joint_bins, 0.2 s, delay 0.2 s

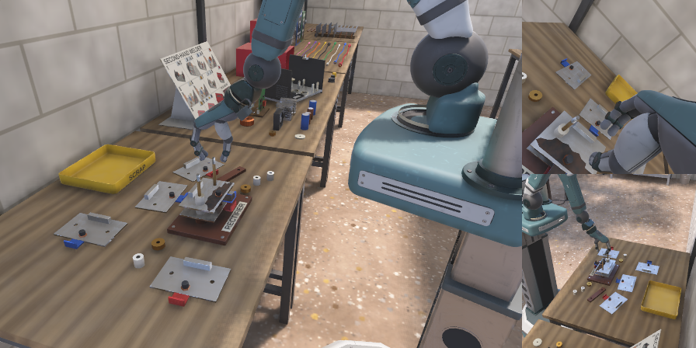R joints -14 27 136 -20 -3, 486 118 175, 1 -3 -100, 96 28 0, 35, tips 15 21 124, 24 71 125, 7 72 125. Torso joints 763. Base. Camera -27 687 552, 48 -73 -49, -83 -56 2

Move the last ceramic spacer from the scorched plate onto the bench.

124 148 122 114 127 93 128 128 128 128 128 128 128 128 128 128 128 128 128
